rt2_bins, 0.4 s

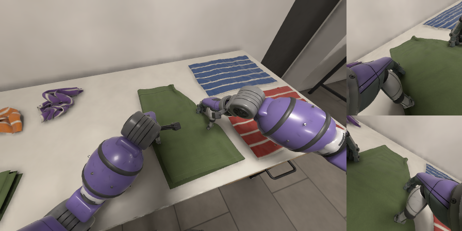R 509 -130 823, -4 12 -99, 95 31 0, 74, tips 15 2 125, 21 91 125, 4 91 126, -13 92 122. L 445 68 824, 4 -12 -99, -95 -31 0, 74, tips 15 -3 125, 21 -91 125, 4 -91 126, -12 -92 122. Base. Head 0 52. Camera 170 0 1279, 62 0 -79, 0 -100 0

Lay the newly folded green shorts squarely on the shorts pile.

0 128 128 123 128 128 128 59 128 128 128 128 128 128 128 128 128 128 128 128 128 128 123 128 128 128 59 128 128 128 128 128 128 128 128 128 128 128 128 128 128 128 128 128
